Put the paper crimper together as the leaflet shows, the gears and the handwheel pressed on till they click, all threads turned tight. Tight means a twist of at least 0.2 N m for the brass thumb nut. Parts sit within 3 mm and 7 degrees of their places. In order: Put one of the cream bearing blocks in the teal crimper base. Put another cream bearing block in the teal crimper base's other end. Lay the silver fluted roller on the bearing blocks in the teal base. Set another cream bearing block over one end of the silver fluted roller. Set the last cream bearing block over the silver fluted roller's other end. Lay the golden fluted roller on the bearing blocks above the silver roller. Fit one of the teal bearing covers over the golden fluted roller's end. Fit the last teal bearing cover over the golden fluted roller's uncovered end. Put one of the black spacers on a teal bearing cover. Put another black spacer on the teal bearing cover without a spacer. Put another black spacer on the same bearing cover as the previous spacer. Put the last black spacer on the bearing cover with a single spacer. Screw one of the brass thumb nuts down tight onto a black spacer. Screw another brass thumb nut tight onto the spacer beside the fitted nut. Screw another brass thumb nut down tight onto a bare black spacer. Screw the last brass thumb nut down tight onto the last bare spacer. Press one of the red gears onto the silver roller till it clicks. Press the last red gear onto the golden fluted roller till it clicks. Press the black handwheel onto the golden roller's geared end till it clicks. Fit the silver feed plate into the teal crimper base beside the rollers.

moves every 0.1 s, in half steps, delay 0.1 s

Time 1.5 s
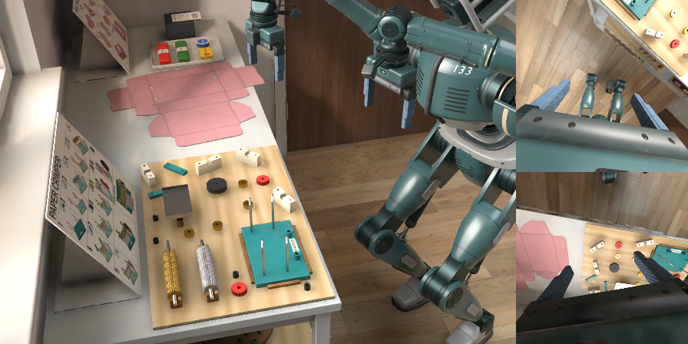C536 R498692627500600500555500417110e533653692 L566688562500600500444500583110e633647531

hold
R500496500 L500496500
R500488500e500488500 L500488500e500488500
R500474500e500472500 L500474500e500472500
R500462500e500460500 L500462500e500460500
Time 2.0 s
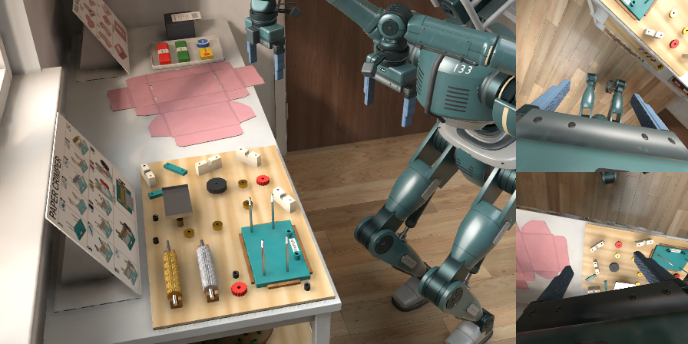C536 R498690627500600500555500417110e533652692 L566686562500600500444500583110e633646531

R500452500e500456500 L500452500e500456500
R500444500e502452498 L500444500e500452502
R500448500e502454498 L500450500e500454502
R500456500e500458500 L500456500e500458500
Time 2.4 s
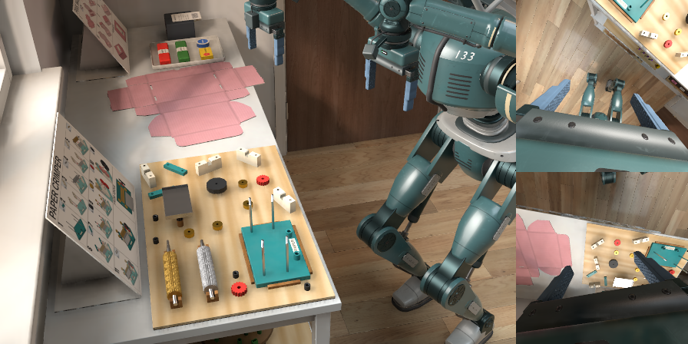C536 R498679627500600500555500416110e533642692 L566675562500600500444500583110e633637531

R500460500e500458500 L500458500e500458500
R500458500e500458500 L500456500e500458500
R502458500e500458500 L500458500e500458500
R500458500e500458500 L500460500e500458500
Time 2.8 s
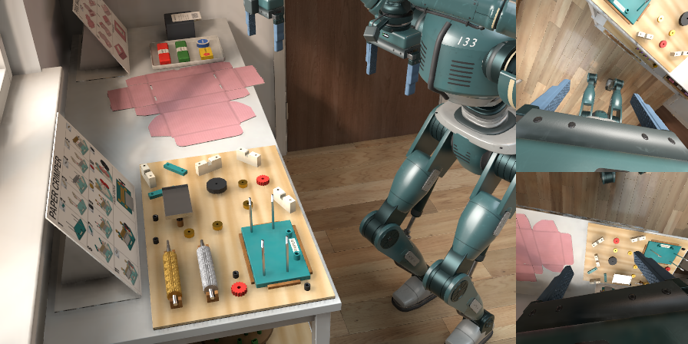C536 R498670627500600500555500417110e533633691 L566666562500600500444500583110e633628531

R500458500e500458500 L500460500e500458500
R500460500e500458500 L500460500e500458500
R500460500e500458500 L500458500e500458500
R500460500e500458500 L500458500e500458500
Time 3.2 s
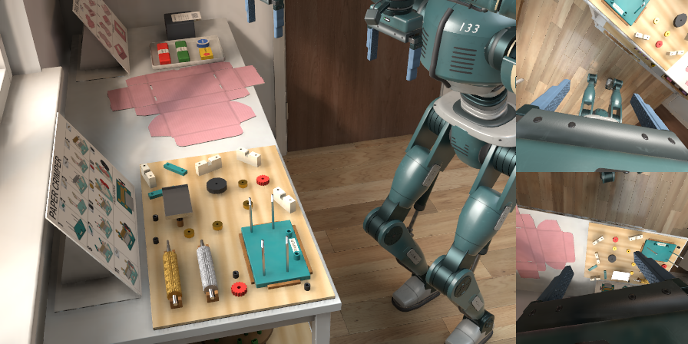C536 R498662627500600500555500417110e533624692 L566659562500600500444500583110e633619531

R500458500e500458500 L500458500e500458500
R500460500e498460500 L500462500e500460498
R500470500e498462502 L500472500e500462496
R500484500e498474502 L500482500e500474496
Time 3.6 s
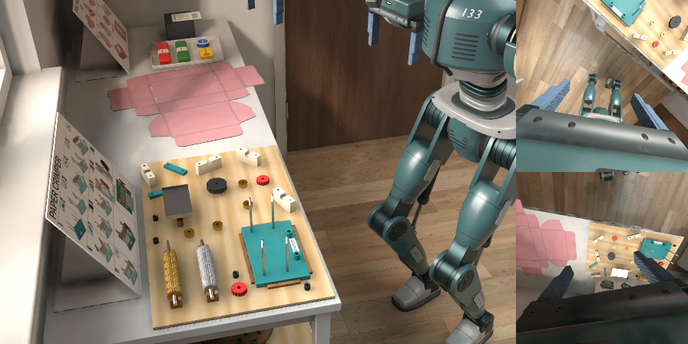C536 R498653627500600500555500417110e533616692 L566649562500600500444500583110e633610531

L500494500
hold
hold
hold
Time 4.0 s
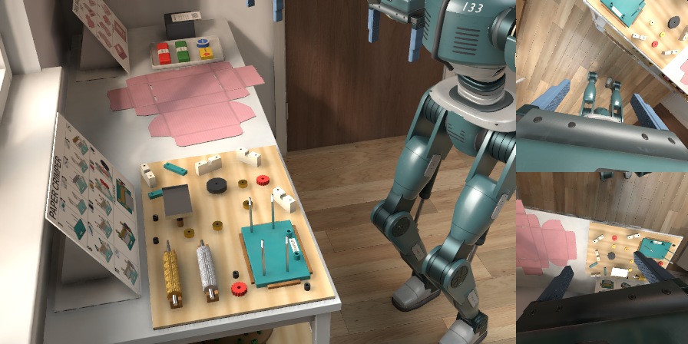C536 R498652627500600500555501417110e533612692 L566648562500600500444500583110e633607531

hold
B504502501
B512507503
B521513505
B530518507
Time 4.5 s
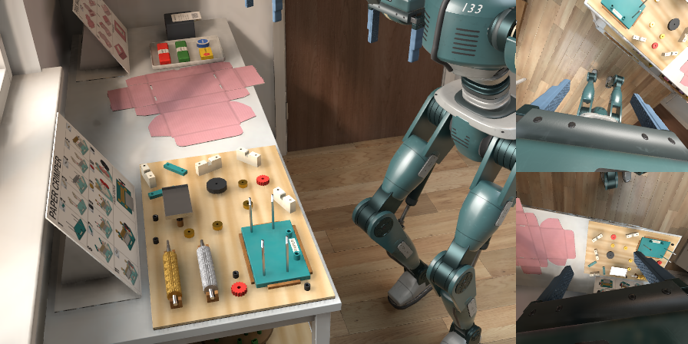C536 R497651624500600500555500417110e531612690 L565648559500600500444500583110e632607529

B539523509
B546527510
B551530511
B555532513
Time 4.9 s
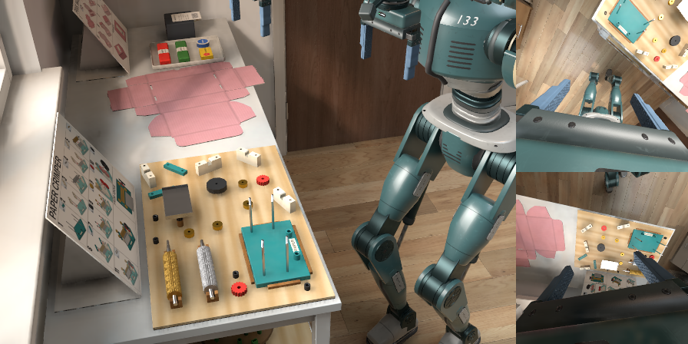C536 R489652602500600500558500418110e523612671 L559648539500600500442500581110e627607513

B558535514
B559536514
B560536514
B558534513
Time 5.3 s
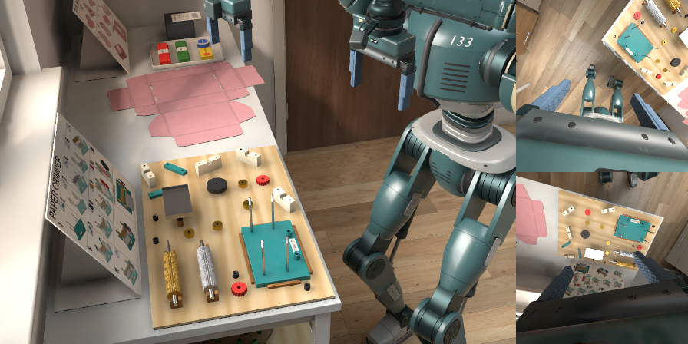C536 R478652570500600500561500421110e510612641 L551648510500600500438500579110e620607487

B555532512
B550530512
B545527511
B538523509
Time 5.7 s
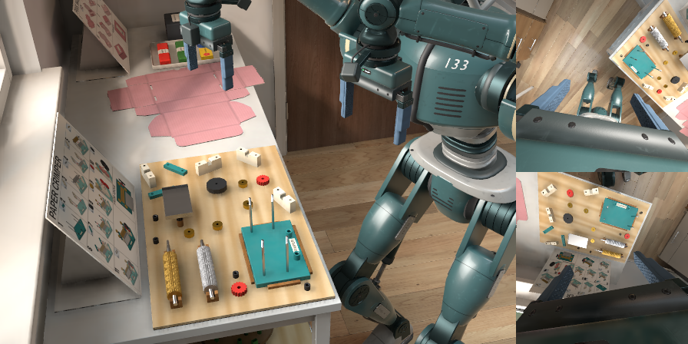C536 R469652540500600500564500423110e498612611 L544648483500600500436500576110e614607462

B530518507
B522513505
B512507503
hold
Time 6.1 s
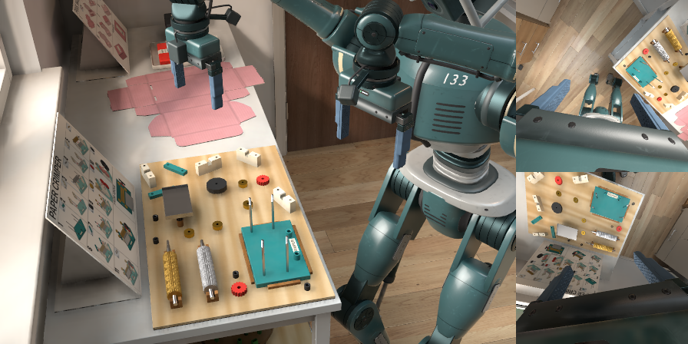C536 R465652524500600501565501424110e492612594 L541648468500600500434500575110e612607447

hold
hold
hold
hold
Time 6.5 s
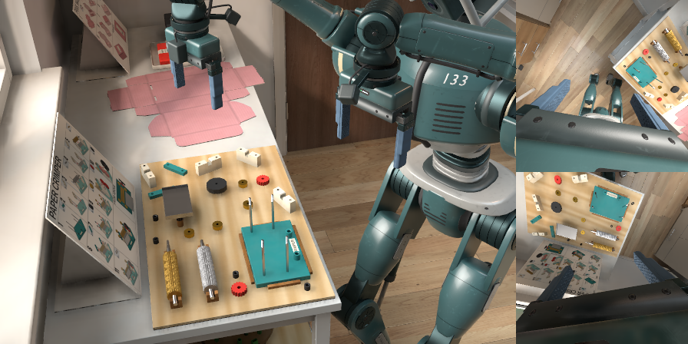C536 R465651524500600500565500424110e491612593 L541648469500600500434500575110e611607446

R499510524500506500500 L507500491
R495524551500514500478 L514500484
R492552577500528500500 L518500480
R489576592500542500500 L518500478
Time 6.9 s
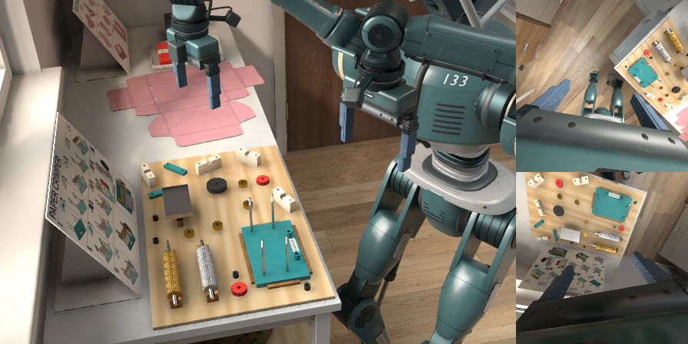C536 R465655531500600500560501420101e491614598 L543648466500600500434500575110e613608445

R490590598500550500500 L520500478
R490592598500552500500 L520498480
R492592595500552500500e504590592 L520498478
R492594595500552500500e509602588 L518500478
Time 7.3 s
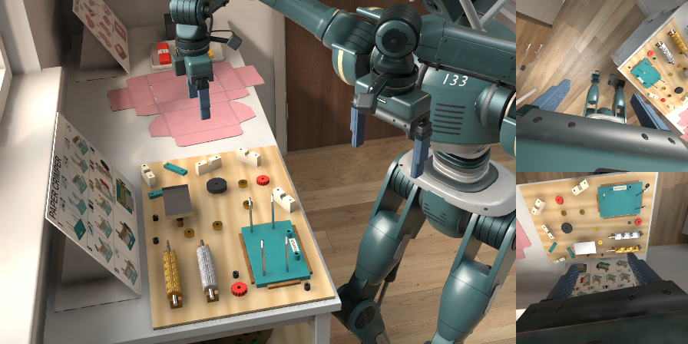C536 R462674551500600500528500404088e490626618 L547648461500600500434500575110e617609442

R490596596500552500500e521602582 L518500478
R490594596500552500500 L518500478
R492594593500552500500 L520500478
R492594593500552500500 L520500478
